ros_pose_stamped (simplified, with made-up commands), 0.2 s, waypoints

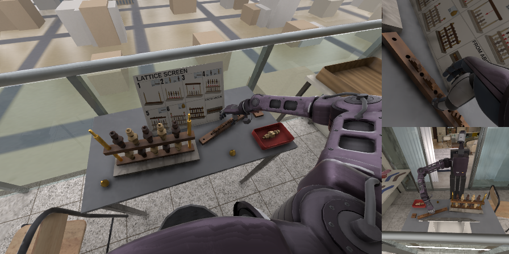R 501 -312 61, 0 0 -100, 79 62 0, 48, tips 13 10 104, 18 72 106, 4 69 105, -10 64 102, -23 62 92. Base. Head -15 54. Camera 121 -22 623, 56 -14 -81, -25 -97 0
pose: {position: {x: 0.5013, y: -0.3124, z: 0.0606}, orientation: {x: -0.438, y: -0.899, z: 0.000, w: 0.003}}
gripper: {position: 0.0478}
thumb: {thumb_x: 0.0126, thumb_y: 0.0099, thumb_z: 0.1042}
index: {index_x: 0.0178, index_y: 0.0721, index_z: 0.1056}
middle: {middle_x: 0.0035, middle_y: 0.0686, middle_z: 0.1049}
ring: {ring_x: -0.0104, ring_y: 0.0638, ring_z: 0.1022}
little: {little_x: -0.0233, little_y: 0.0622, little_z: 0.0920}
base: {forward: 0.0000, left: 0.0000, turn_left: 0.000}
head: {pan: -0.255, tilt: 0.949}

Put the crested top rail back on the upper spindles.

pose: {position: {x: 0.5013, y: -0.3114, z: 0.0369}, orientation: {x: -0.438, y: -0.899, z: 0.000, w: 0.003}}
thumb: {thumb_x: 0.0122, thumb_y: 0.0097, thumb_z: 0.1050}
index: {index_x: 0.0180, index_y: 0.0726, index_z: 0.1054}
middle: {middle_x: 0.0036, middle_y: 0.0685, middle_z: 0.1049}
ring: {ring_x: -0.0104, ring_y: 0.0637, ring_z: 0.1022}
little: {little_x: -0.0229, little_y: 0.0616, little_z: 0.0913}
base: {forward: -0.0001, left: 0.0000, turn_left: 0.000}
